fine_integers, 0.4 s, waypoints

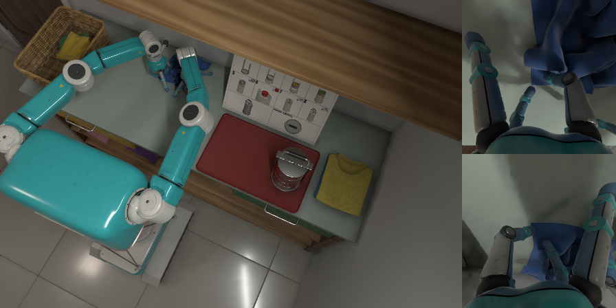R 612 -109 27, 1 -1 -100, 51 86 0, 22, tips 0 -18 123, 96 0 109, 0 18 123, -92 0 112. L 611 49 25, 0 0 -100, 70 -71 0, 23, tips 0 18 123, 92 0 112, 0 -18 123, -96 0 108. Base. Camera -44 -583 1330, 31 14 -94, 40 -92 0
61212,-10909,2682,8200,30180,-48,2236,0,-1817,12295,9570,0,10908,0,1759,12323,-9218,0,11206,61112,4917,2467,28997,11956,-2,2277,0,1828,12349,9235,0,11192,0,-1789,12296,-9648,0,10836,0,0,0

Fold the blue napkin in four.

61060,-10824,1547,8218,30244,-127,2273,0,-1824,12294,9678,0,10841,0,1792,12336,-9611,0,10814,61096,4965,1279,28932,11944,94,2244,0,1837,12351,9618,0,10790,0,-1787,12381,-9645,0,10850,0,-1,0
